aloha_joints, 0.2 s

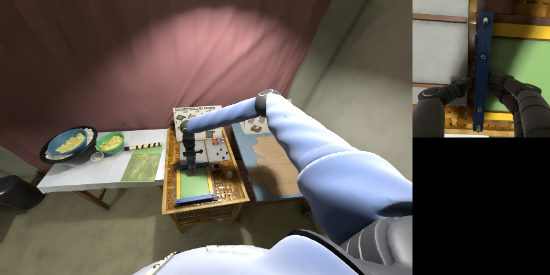R joints 80 17 -113 90 -64 -10 -17, 715 2 57, 0 0 -100, -100 1 0, 37, tips 0 -31 177, 15 28 178, -15 29 179. Torso joints 872. Base. Camera 139 -17 935, 69 -11 -72, -16 -99 0
[1.390, 0.292, -1.979, 1.562, -1.109, -0.170, -0.296, 0.24, 0.000, -0.031, 0.177, 0.015, 0.028, 0.178, -0.015, 0.029, 0.179, 0.872, 0.000, 0.000, 0.000]

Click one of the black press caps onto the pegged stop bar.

[1.390, 0.292, -1.979, 1.563, -1.109, -0.170, -0.296, 0.27, 0.000, -0.033, 0.177, 0.015, 0.030, 0.178, -0.015, 0.031, 0.179, 0.872, 0.000, 0.000, 0.000]
